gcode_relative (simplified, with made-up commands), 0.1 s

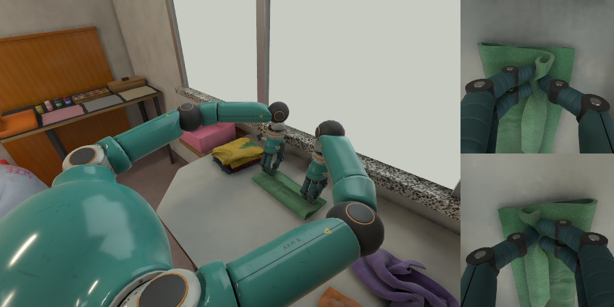R 627 -126 34, -10 2 -99, -99 7 10, 0, tips 0 -8 143, 12 8 145, -12 8 145. L 641 65 32, -11 0 -99, 99 -3 -11, 2, tips 0 9 143, 12 -10 146, -12 -10 146. Base. Camera 106 -402 598, 49 67 -56, 77 -63 -8

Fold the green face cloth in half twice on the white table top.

T1 G91 G1 X-1.3 Y-0.1 Z-0.2 A0.0 B0.0 C0.0 S0.3
T2 G91 G1 X-1.2 Y0.3 Z-0.7 A0.0 B0.0 C0.0 S0.0
